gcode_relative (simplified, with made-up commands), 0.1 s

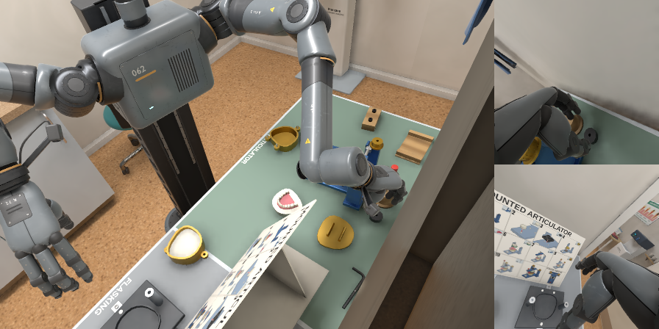R 470 -378 309, -1 0 -100, 98 -17 -1, 96, tips 17 -13 122, 29 106 123, 6 107 125, -18 107 121. L 690 199 78, 1 4 -100, -26 -96 -4, 48, tips 17 -14 123, 26 -79 124, 6 -79 124, -13 -40 66. Base. Camera 888 -260 766, -57 34 -75, 63 77 -14

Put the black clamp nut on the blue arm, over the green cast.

T2 G91 G1 X-0.1 Y-0.5 Z-4.8 A0.0 B0.0 C0.0 S48.4
